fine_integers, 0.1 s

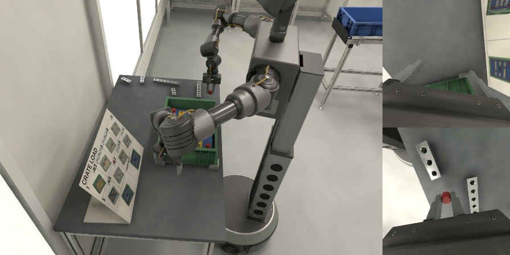R 340 -301 57, 0 0 -100, 98 21 0, 23. L 390 390 112, 0 0 -100, 96 -30 0, 110. Base. Camera 130 1138 1096, 16 -71 -68, -96 -26 5
33998,-30051,5672,-19787,-24375,-57,2265,39008,38971,11214,-25276,-18640,-17,11000,0,0,0

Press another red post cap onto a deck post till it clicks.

33908,-29749,5960,-19893,-24288,-55,0,39000,38982,11217,-25276,-18642,-16,11000,-1,0,-4
